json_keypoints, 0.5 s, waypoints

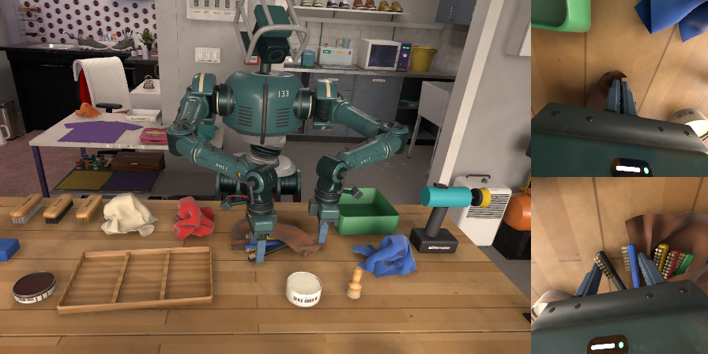R 559 -19 18, 0 -1 -100, -98 -20 0, 63. L 517 160 33, -1 0 -100, 100 0 -1, 3. Base. Camera 1350 -55 604, -90 5 -43, 3 100 6
{"right": {"points": [559.2, -17.6, 137.7, 599.7, -10.7, 17.5, 518.1, -27.2, 17.9]}, "left": {"points": [517.9, 159.9, 153.1, 528.3, 159.9, 33.0, 505.4, 159.9, 33.2]}, "base": [0.0, 0.0, 0.000]}

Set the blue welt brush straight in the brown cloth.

{"right": {"points": [553.4, -19.2, 137.8, 589.1, -13.2, 17.6, 516.9, -27.9, 18.0]}, "left": {"points": [517.9, 160.0, 153.1, 526.9, 160.0, 33.1, 506.9, 160.0, 33.2]}, "base": [0.0, -0.2, 0.000]}
